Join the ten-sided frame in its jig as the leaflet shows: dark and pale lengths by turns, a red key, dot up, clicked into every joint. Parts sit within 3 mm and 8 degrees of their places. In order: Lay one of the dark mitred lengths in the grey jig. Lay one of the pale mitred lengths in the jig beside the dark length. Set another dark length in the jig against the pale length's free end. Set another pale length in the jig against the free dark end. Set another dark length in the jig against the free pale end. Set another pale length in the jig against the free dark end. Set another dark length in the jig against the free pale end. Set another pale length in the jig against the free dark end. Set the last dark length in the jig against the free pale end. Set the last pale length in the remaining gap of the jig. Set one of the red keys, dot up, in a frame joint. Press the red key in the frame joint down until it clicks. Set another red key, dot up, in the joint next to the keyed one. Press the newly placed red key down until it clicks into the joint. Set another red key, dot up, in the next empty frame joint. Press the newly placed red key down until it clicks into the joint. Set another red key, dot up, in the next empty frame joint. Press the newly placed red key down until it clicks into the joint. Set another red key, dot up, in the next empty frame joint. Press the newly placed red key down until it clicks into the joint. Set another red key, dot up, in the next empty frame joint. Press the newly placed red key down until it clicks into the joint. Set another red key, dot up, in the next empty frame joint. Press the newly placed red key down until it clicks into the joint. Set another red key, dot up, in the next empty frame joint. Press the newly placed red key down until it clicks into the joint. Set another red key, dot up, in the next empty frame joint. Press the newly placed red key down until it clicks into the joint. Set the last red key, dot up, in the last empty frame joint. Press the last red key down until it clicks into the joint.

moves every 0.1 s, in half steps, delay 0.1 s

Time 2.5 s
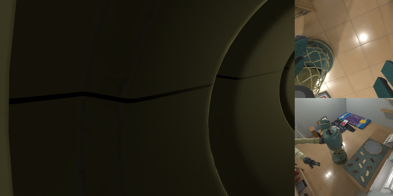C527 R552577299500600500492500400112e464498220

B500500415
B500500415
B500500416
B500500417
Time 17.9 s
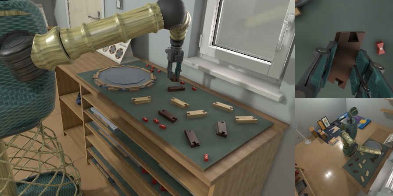C527 R543631587500600500595500532033e523530477

R426500578500484500500e482502568
R426498578500484500500e481504569
R426498578500486500500e478506568
R425500579502486499500
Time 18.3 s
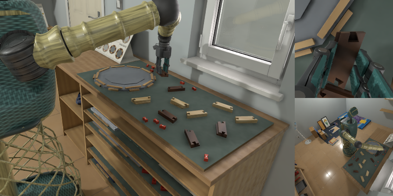C527 R529631602500600499591500542033e520530488

R425500579503484501500
R426500578501484502500e471510571
R428500576500484500500e470514569
R436502568500484500500e470516564
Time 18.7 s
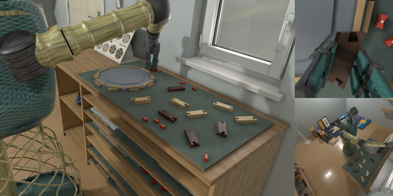C527 R511632621500600500584500554033e512532508

R446506556500484500500e474516552
R464514537502486499500
R482520520502490499500
R494512507502494499500
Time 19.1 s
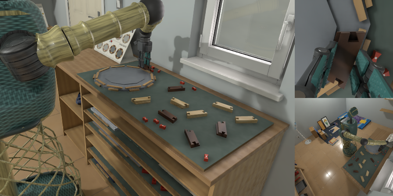C527 R503635629500600500578500562033e508535517

hold
R500498500
hold
hold
hold
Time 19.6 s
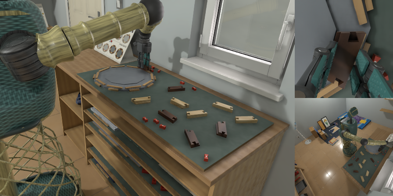C527 R502635630500600500578500563033e508536517

R500508500
R498518501
R498524501
R497524499
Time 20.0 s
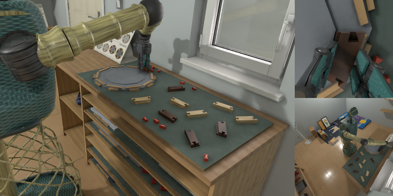C527 R502638630500600500578500563033e508537518

R499520498
R500514500
hold
hold
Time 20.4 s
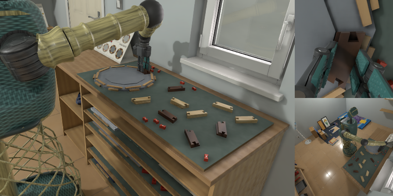C527 R502641630500600500578500563033e508539518

R501502502500500500521
hold
hold
hold
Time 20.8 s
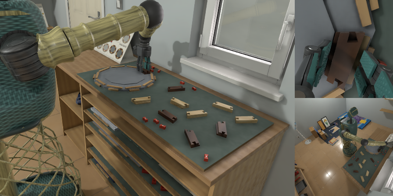C527 R502642630500600500578500563054e508539519

R497496499
R499486498
R501476497e503490490
R508464482500498500500e511484477
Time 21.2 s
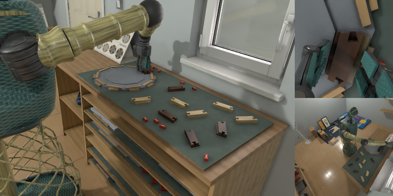C527 R502639630500600500578500563054e508537518

R518460461e518474457
R531470433500498500500e529470434
R542486410500496500500e537474416
R547496402e539482409
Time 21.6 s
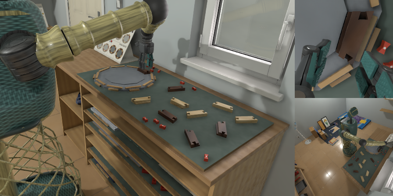C527 R508633616501600500576499565054e514532504

R546498400499498503500e536486408
R546500400e532488407
R548500399498498501500e528490407
R547500397498496501500e524492404
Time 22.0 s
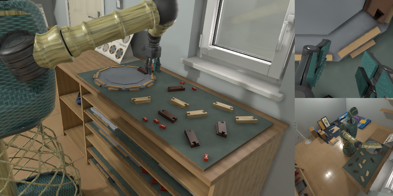C527 R517633597500600500575500566054e520529489

R547500397e522492403
R546500400500498500500e518496404
R547500402500498500500e514500405
R546500400498498501500e510500405
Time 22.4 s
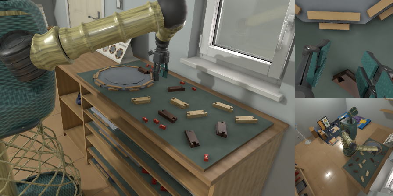C527 R529633572500600501574500568054e525528461

R546498400498498501500e506500406
R546500400497496499500e502502408
R546500400e500506406
R545500402500498500500e496508408
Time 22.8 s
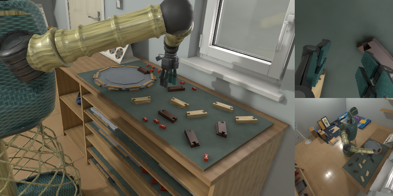C527 R539633550500600500572500569054e526528440

R546500404498498501500e493508411
R542502410498496501500e492512420
R536508423e492514433
R524518444
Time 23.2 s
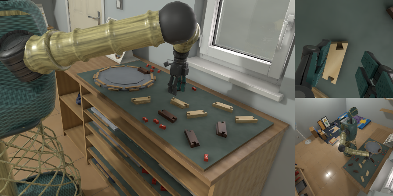C527 R549634531500600500571500571054e524531422

R514524469500498500500
R505516490
hold
hold
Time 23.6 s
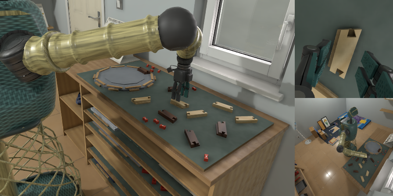C527 R551637527499600501570500571054e524533419

hold
R500500500
R501500502
R500500504
hold
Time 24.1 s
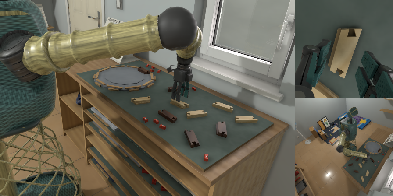C527 R551637527500600500570500571054e524533419

hold
hold
R499514498
R499528498
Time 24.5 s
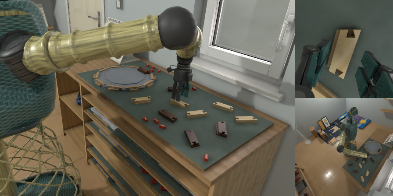C527 R551637527500600500570500571054e524533419

R499532498
R500528500e505512507
R498516501e504512505
Re503508501
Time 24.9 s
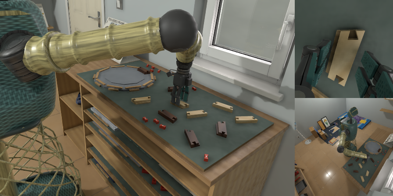C527 R551644527499600500570500571054e525535421

hold
R498498501499502498460
R500500500499500498460
R501500502500500500460
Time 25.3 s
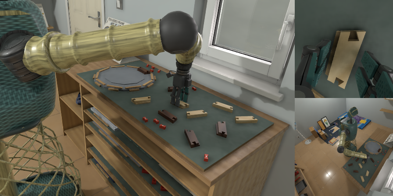C527 R551644527500600500571500571051e525535421

R500500500500500500460
R498500501500500500490
R498500501500500500490
R498500501500500500490
hold
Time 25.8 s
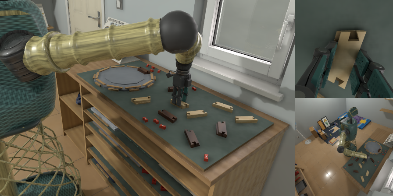C527 R551644527500600500570500571033e525535421

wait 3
R500488500
R499474503
R492454514500496500500
R483444528498492501500e495478510
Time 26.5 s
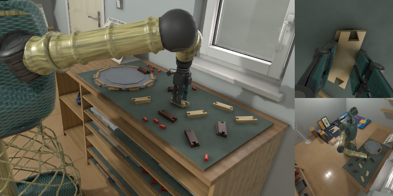C527 R550639528500600500570500572033e524533420

R468450557498490501500e500478536
R452468579500488500500e506482562
R447484592500488500500e507482583
R443496595500490500500e507488589
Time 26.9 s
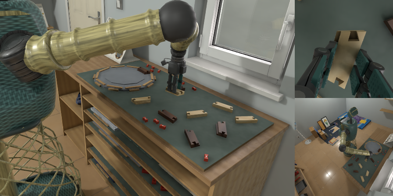C527 R541632543500600499563500577033e525528433

R444500597500490500500e506496592
R444500597503490501500e502496591
R442500598503490501500e497494591
R442498598500488500500e495498591
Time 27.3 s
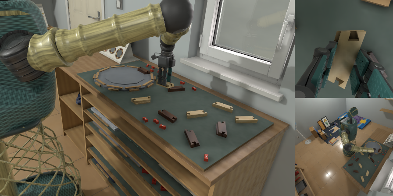C527 R529632564500600500557501582033e525527453

R442498598500488500500e492502595
R443500595502490499500e489502591
R443500595502490499500e485506593
R443498595502490499500e481508594
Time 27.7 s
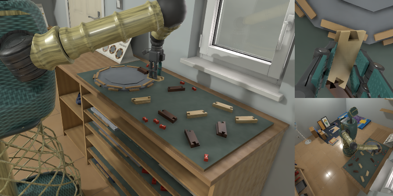C527 R517632585500600499550501587033e523528475

R443500595500490500500e478510591
R443500595500488500500e474510593
R443500595502488499500e472512591
R444498597502490499500e469514588
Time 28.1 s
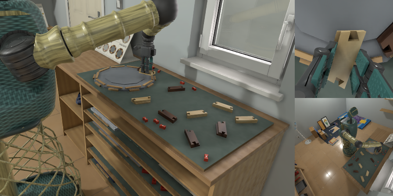C527 R504632606500600499543501590033e517530495

R443500595502490499500e464516588
R443500595502490499500e460518587
R443498595502490499500e457520586
R445500593502488499500e455524585
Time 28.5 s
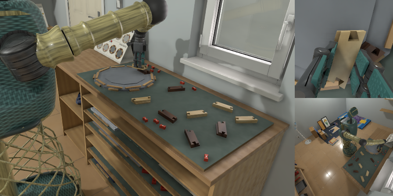C527 R492632627500600499536501593033e509534515

R452504584502488499500e457524573
R461510568502490499500e463524561
R475516543502492499500
R488520519500492500500
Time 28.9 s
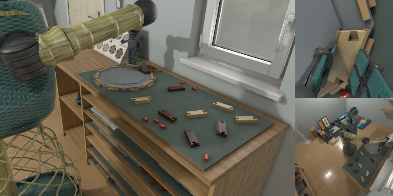C527 R483634642500600499528501596033e500540529

R498514505
hold
hold
hold
hold
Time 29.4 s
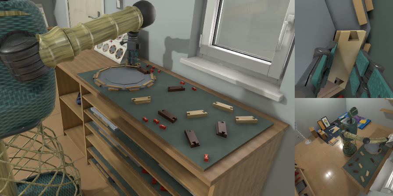C527 R483636643500600499526501597033e500541530

hold
R501498497
hold
R501500497
hold
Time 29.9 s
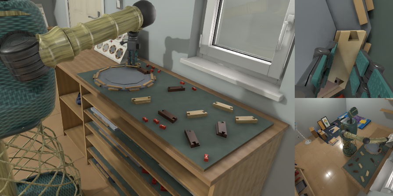C527 R483636642500600499526501597033e500541529

hold
R498506501
R498516501
R499522498
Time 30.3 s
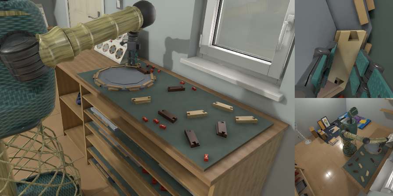C527 R483637642500600499526501597033e500541530

R499522498
R498518501502500499500
R499512503
hold
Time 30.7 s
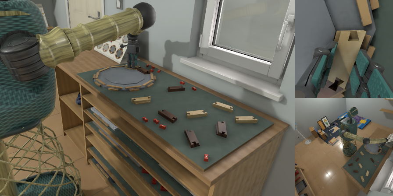C527 R483641642500600500526500597033e500543530

R500502500
hold
hold
R500502500500500500521
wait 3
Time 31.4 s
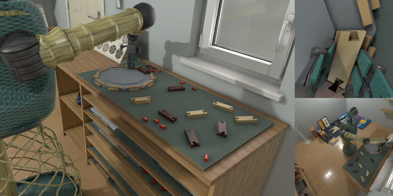C527 R483642642500600500526500597054e500543530

R498492501
R498482501e503498497
R503468490500502500500
R511458472500508500500
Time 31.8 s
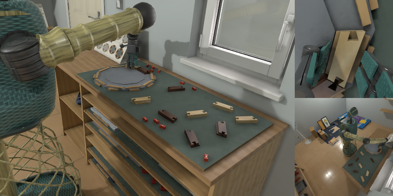C527 R483639642500600500526500597054e501542529

R519460446500512500500
R526478420500512500500e541462425
R533492405501510502500e548472416
R536498400499510503500e546474411
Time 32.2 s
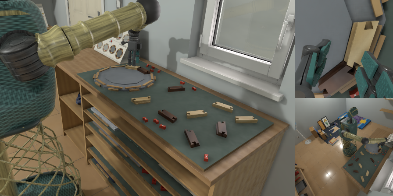C527 R487633629501600501534499594054e509533514

R535498398498512501500e540476413
R533500398498512501500e537478410
R535500398498512501500e533478409
R537502397498512501500e530480408
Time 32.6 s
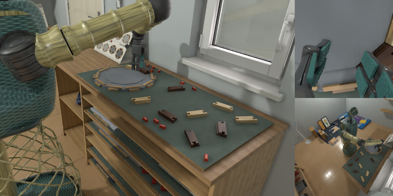C527 R495633607500600501542499591054e517528495

R537500397498512501500e526480407
R535500398498512501500e523486406
R534500400498512501500e521490405
R534500400498510501500e516490405
